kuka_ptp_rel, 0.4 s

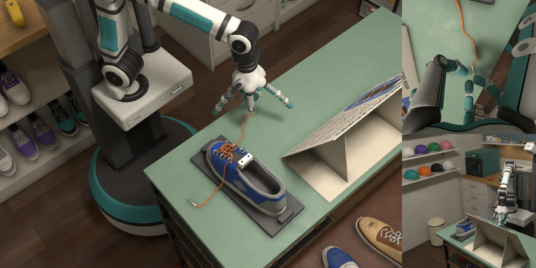R joints -26 1 109 -4 63 -109, 491 195 64, 14 0 -99, -72 68 -10, 17, tips 0 -16 133, 113 -36 129, 9 13 132, -10 14 132, -113 -37 129. Torso joints 453. Base. Camera 1087 -420 1114, -48 33 -81, 66 75 -8

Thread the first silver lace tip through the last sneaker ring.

PTP_REL {A1 -4.21, A2 -1.51, A3 3.57, A4 -0.81, A5 -1.29, A6 -38.22}
GRIP(16.9)
